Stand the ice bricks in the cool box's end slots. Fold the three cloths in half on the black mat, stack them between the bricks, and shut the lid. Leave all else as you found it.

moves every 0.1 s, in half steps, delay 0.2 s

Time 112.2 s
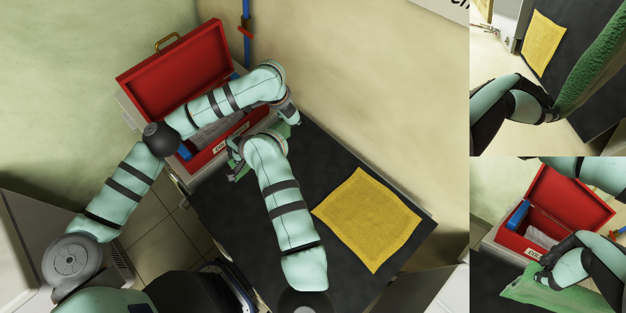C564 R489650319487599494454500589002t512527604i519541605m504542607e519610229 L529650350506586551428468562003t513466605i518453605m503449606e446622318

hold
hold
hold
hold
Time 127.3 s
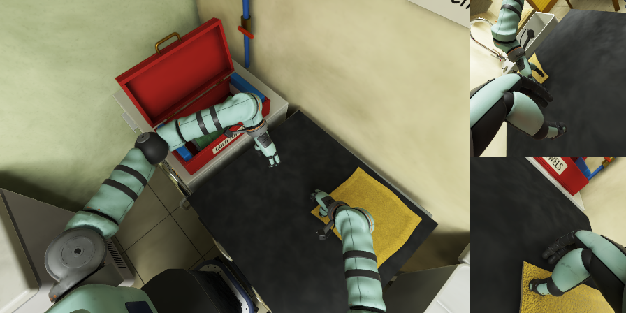C564 R556704295501600499473501596038t512514605i518564605m504565605e546642205 L513677329500600500432500573038t512486604i518435605m503435605e431641323

hold
Rt501504500i500498500m500497500
Rt501506500i500495500m500495500
Rm500495500
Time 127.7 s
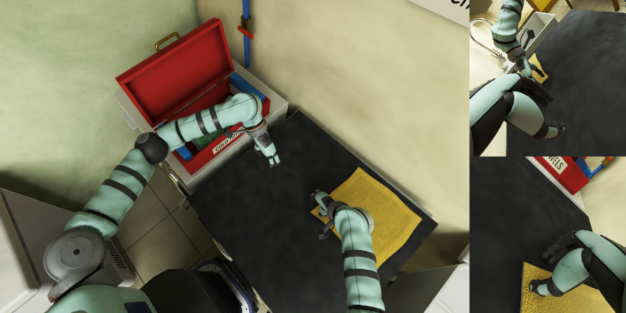C564 R556704296501600498473502596038t512513604i518564605m504564605e546642206 L513677329500600500432500573038t512486604i518435605m503435605e431641323

Ri500495500m500495500
Rt501501500i500496500m500495500
Ri500495500m500495500
Ri500495500m500495500
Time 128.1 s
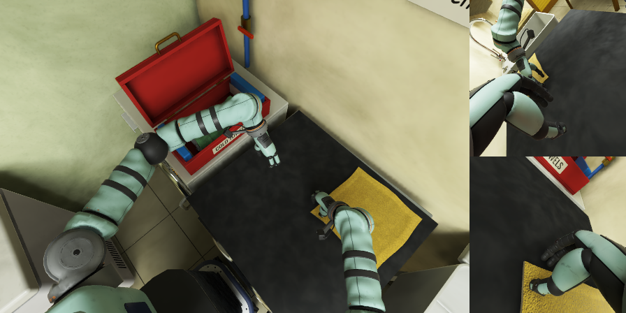C564 R556704295501600498474502596031t512515605i518558605m504558605e546642206 L513677329500600500432500573038t512486604i518435605m503435605e431641323

Rt501501500i500495500m500495500
Ri500495500m500495500
Ri500495500m500495500
Ri500495500m500495500
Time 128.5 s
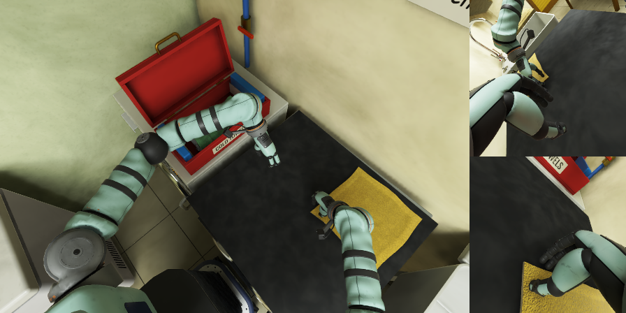C564 R556704295501600498473502596026t512514605i518552605m504552605e546642206 L513677329500600500432500573038t512486604i518435605m503435605e431641323

Ri500495500m500495500
Ri500495500m500494500
Ri500495500m500494500
Ri500494499m500494499
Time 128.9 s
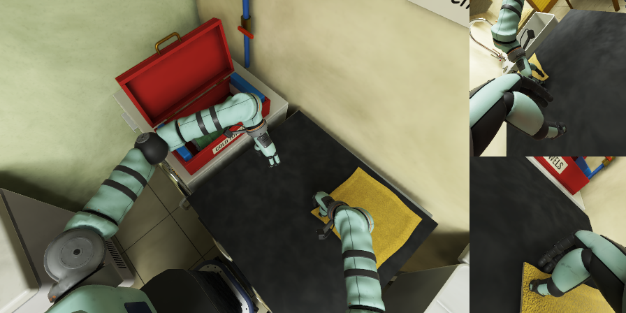C564 R556704295501600498473502596020t512514604i518546606m504546606e546642206 L513677329500600500432500573038t512486604i518435605m503435605e431641323

Ri500494499m500494500
Ri500495499
Rt501509499i500498499m500499499
Rt502516498i499495498m500497498
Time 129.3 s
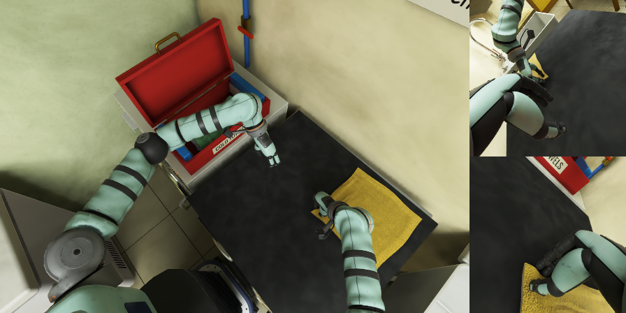C564 R556704296501600498473502596013t512514604i518540605m503539606e546642206 L513677329500600500432500573038t512486604i518435605m503435605e431641323

Rt502521496i499493497m500495497
R498504497504500502500
R498502497513498505500t502519496i499496498e507510485
R496498498522498507500i499496498
